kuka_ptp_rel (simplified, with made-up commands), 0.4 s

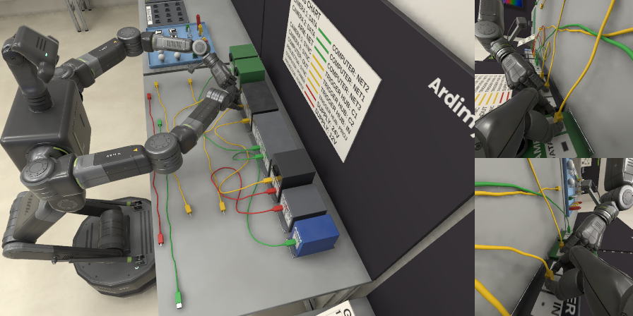R joints 100 3 -98 55 100 -31 -62, 682 124 932, 69 8 -72, -11 99 0, 1, tips 19 36 124, 17 60 125, 7 45 63, -10 43 56, -22 42 51. L joints 99 46 -95 69 129 -43 -104, 686 237 932, 69 -5 -72, 7 100 0, 2, tips 19 -35 124, 16 -59 125, 7 -45 62, -10 -43 56, -22 -42 51. Torso joints 213. Base. Camera 443 -815 1777, 15 61 -78, 97 -23 0

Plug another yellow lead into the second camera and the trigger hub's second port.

R: PTP_REL {A1 -0.33, A2 -0.46, A3 0.67, A4 -1.28, A5 0.52, A6 -0.49, A7 -1.34}
R: GRIP(0.0)
L: PTP_REL {A1 -0.21, A2 -0.73, A3 0.36, A4 -1.27, A5 0.14, A6 -0.46, A7 -0.44}
L: GRIP(0.1)
L: SET_thumb({thumb_x 1.5, thumb_y -0.4, thumb_z -0.2})
